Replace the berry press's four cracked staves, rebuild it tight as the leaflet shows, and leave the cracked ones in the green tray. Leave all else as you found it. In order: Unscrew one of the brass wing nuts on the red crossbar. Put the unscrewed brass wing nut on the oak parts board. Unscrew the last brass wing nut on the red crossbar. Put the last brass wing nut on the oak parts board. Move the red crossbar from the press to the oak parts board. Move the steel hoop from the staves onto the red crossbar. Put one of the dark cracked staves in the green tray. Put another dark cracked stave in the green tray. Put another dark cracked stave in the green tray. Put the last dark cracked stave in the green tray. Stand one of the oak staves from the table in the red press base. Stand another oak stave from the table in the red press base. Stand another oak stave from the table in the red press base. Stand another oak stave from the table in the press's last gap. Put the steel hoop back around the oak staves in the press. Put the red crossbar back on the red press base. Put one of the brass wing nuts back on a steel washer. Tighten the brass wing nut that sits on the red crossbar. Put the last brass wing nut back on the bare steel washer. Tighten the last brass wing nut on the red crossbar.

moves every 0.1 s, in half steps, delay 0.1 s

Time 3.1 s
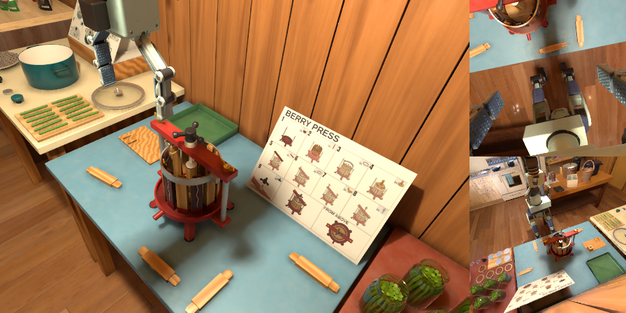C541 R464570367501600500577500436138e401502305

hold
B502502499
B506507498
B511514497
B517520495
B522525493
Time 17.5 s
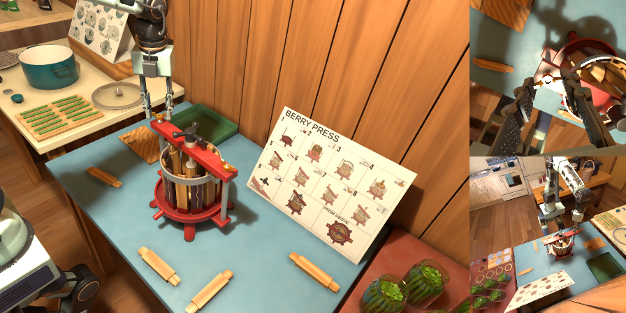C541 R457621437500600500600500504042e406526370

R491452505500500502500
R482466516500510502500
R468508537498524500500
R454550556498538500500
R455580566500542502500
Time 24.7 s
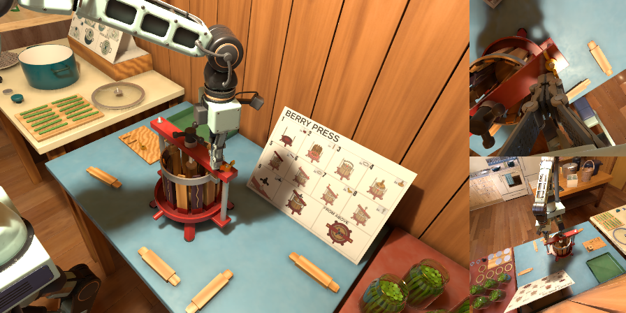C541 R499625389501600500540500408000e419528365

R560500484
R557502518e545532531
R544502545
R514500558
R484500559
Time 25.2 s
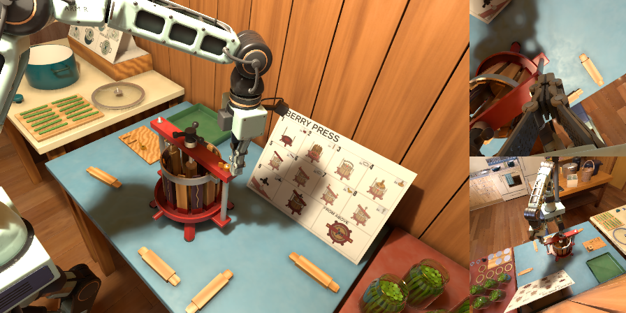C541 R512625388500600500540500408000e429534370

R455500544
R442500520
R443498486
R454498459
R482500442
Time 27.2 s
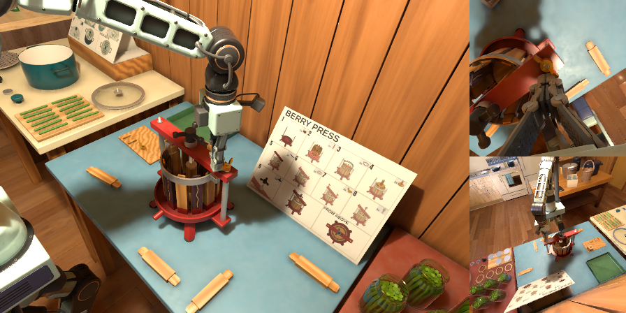C541 R500625387500600500540500408000e419528365

R560502508
R549502535
R525500555
R498500560
R467500549
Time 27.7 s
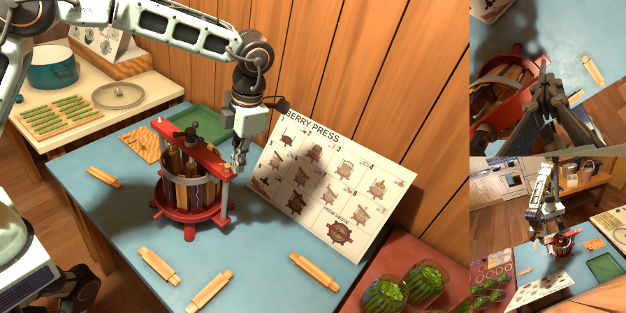C541 R513625390500600500540500408000e430535370

R445500531
R440498498
R447498469
R471500447
R500500440
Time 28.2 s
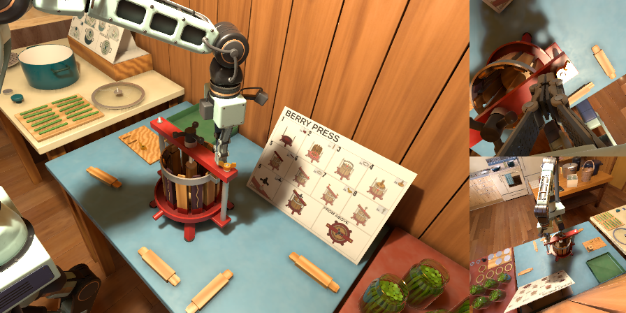C541 R501625394501600500540500408000e420529368

R531502449
R554500467e539520514
R560500500e546530527
R553500529
R529502551
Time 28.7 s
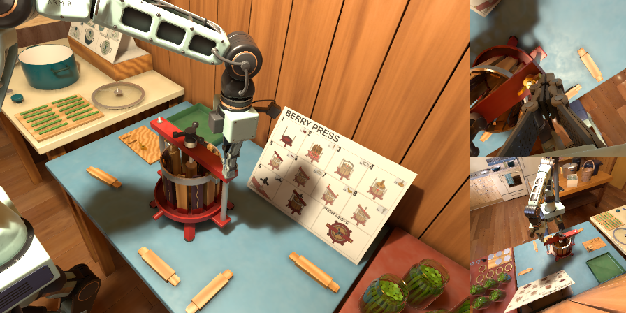C541 R509625384500600500540500408000e426532368

R502502560
R471500553
R458498536
R492494503
R532492481500500500540
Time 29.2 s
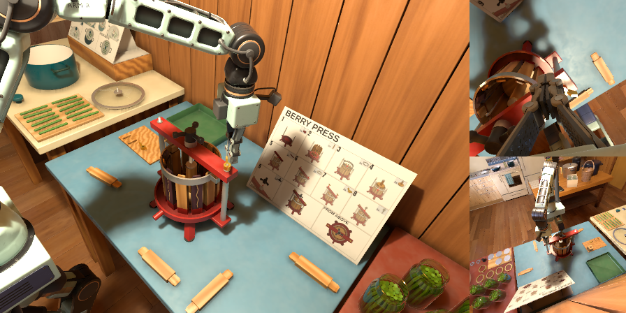C541 R508625397500600500540500408000e426534372

R534498481500500502540
R513500493500500502540
R500498500500500500540
R500498500500500498539
hold
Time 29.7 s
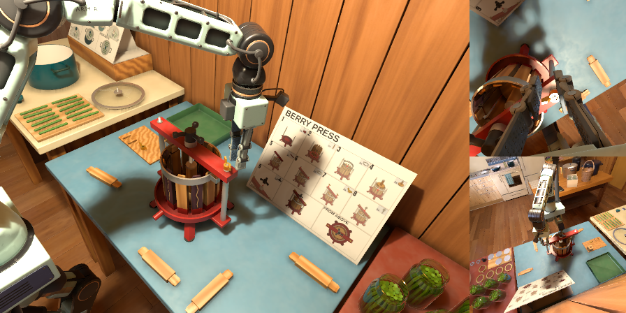C541 R512624394499600500540500408030e430536372

hold
hold
hold
hold
R487500493500506500500
R472498483500512500500
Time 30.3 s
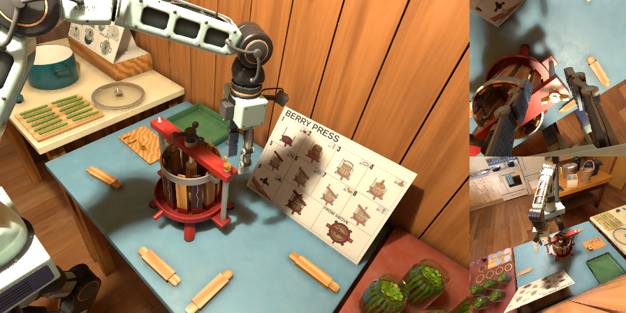C541 R512624394500600500539500408056e429535372

R468496481500512500500
R475498485500510500500
R489500493500506502500
R496500498
R500500500
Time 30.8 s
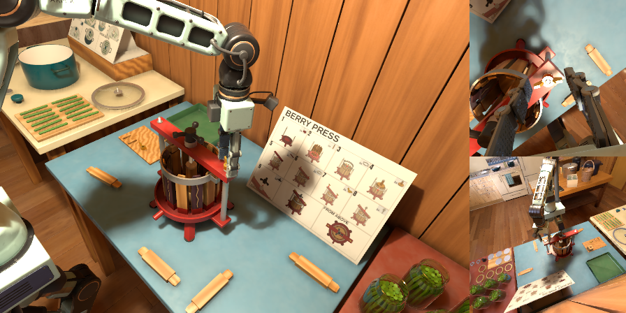C541 R506623390500600500531500405056e424531369

R500500500500500500500
R500500500500500500474
hold
hold
hold
hold
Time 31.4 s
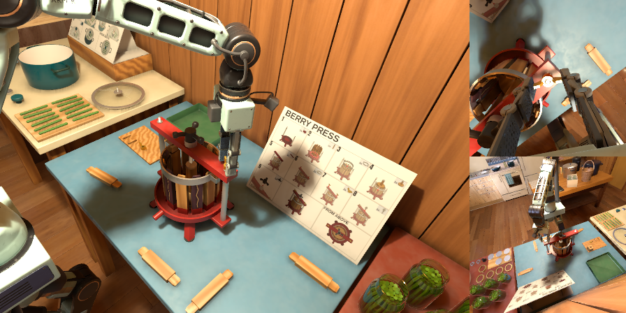C541 R506623390500600500531500405043e424532369

hold
hold
hold
R500498500500464500500
R500496500500426500500
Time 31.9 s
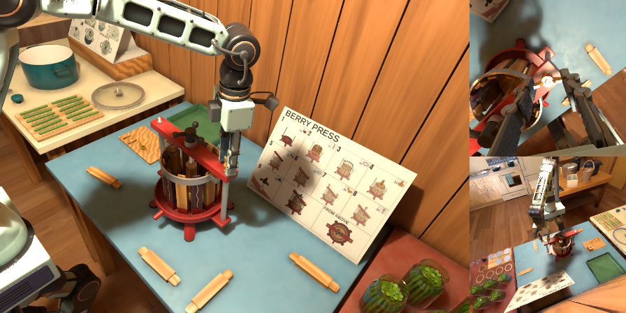C541 R506623390500600500535500406042e424532369

R500494500502414500500
R500494500502414500500
R500494500502414500500
R500494500502412500500
R500498500500412500500
